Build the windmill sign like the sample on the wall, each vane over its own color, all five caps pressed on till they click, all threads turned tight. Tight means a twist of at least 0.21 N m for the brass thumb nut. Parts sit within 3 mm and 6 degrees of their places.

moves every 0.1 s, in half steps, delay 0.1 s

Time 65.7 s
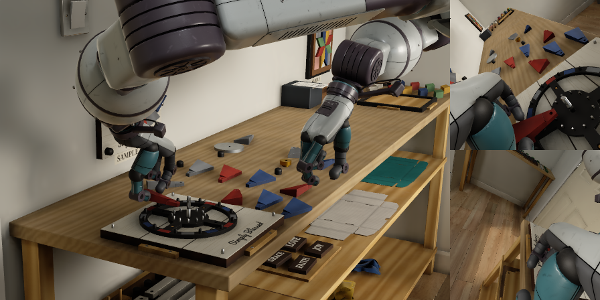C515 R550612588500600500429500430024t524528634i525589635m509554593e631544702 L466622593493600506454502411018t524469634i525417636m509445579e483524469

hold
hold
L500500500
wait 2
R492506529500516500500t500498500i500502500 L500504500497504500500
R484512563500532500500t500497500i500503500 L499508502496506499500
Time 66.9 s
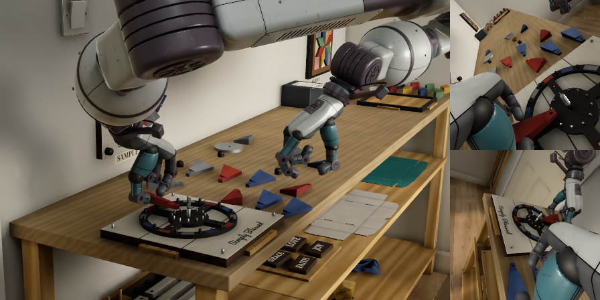C515 R544617612501600499406501465028t524525634i525592635m509554593e648549704 L466624593493600504451500413018t524469634i525417636m509445579e482525471

R466524633503568500500e539520495 L498500499500502500500
R467524634503566500500e526520492 L500500500
R467522634503566500500e515518494
R467524631500566500500e503520492
R466522626502564501500e495520491
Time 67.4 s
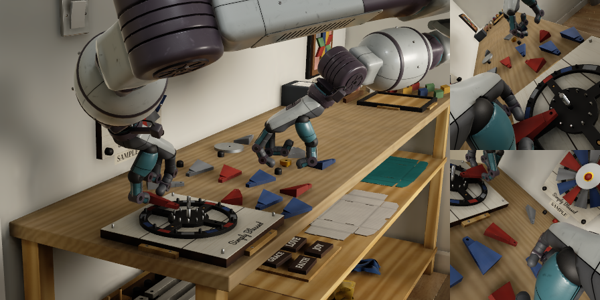C515 R535622645503600499403503523028t524525634i525592635m509554593e657553704 L466624593493600504451500413018t524469634i525417636m509445579e482525471

R474524599503552500500e487518490
R483524568503536500500
R492518534503518500500
hold
hold
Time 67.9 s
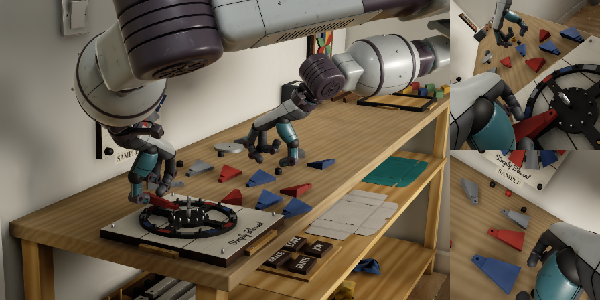C515 R530628667503600498419503558028t524525634i525592635m509554593e655557702 L466624593493600504451500413018t524469634i525417636m509445579e482525471

R500500497
hold
hold
R489504484 L499502502
R479508468 L499504502
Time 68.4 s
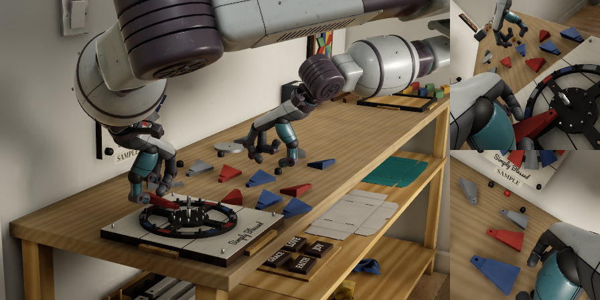C515 R530628667502600499419503558028t524525634i525592635m509554593e655557702 L466624593493600504451500413018t524469634i525417636m509445579e482525471

R475518463500498500500 L499506502
R478526470 L500506500
R486534482e483516489 L500506500
R495534491e491512493 L502506501
R498522499
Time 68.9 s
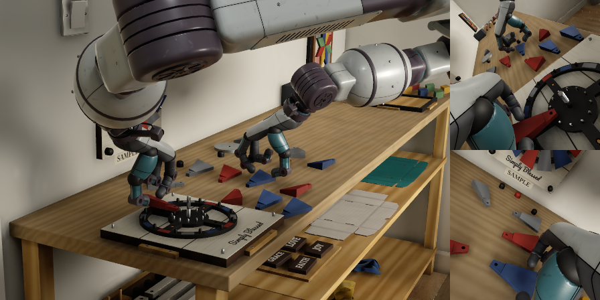C515 R525633660503600499418503558028t524525634i525592635m509554593e648562699 L466625593493600504451500413018t524469634i525417636m509445579e482526471

hold
hold
Rt500502500i500498500
Rt500505500i500495500
Rt500505500
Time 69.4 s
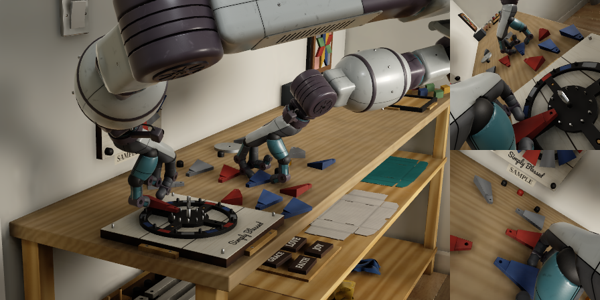C515 R524636660502600499418502558027t524526634i525591635m509554593e648562698 L466626593493600504451500413018t524469634i525417636m509445579e482526471

Rt500504499i501495500
Ri501495500
Rt500502500
Rt500499500i499500500
Rt500504498i500495498m500500499
